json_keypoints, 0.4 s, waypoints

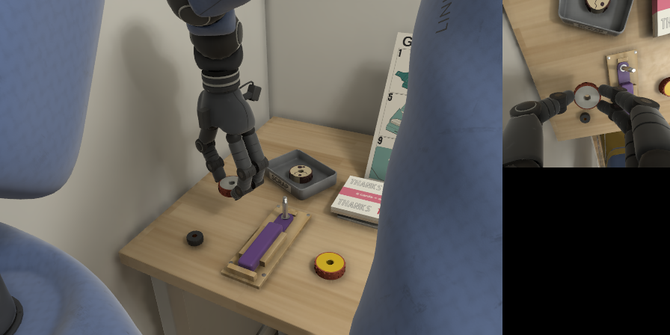R 519 288 86, 0 0 -100, -7 -100 0, 40, tips 0 -32 176, 15 30 178, -15 30 178. Camera 33 -227 553, 61 58 -53, 66 -75 -6
{"arm": {"points": [518.4, 288.1, 206.0, 520.8, 317.8, 86.0, 516.4, 258.4, 86.0], "thumb": [0.0, -31.7, 176.0], "index": [15.2, 30.2, 177.8], "middle": [-15.2, 30.4, 177.7]}}

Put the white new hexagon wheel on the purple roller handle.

{"arm": {"points": [533.7, 197.0, 213.4, 529.3, 218.8, 93.4, 538.3, 175.0, 93.4], "thumb": [0.0, -18.4, 172.3], "index": [15.2, 19.4, 174.9], "middle": [-15.2, 19.9, 175.0]}}
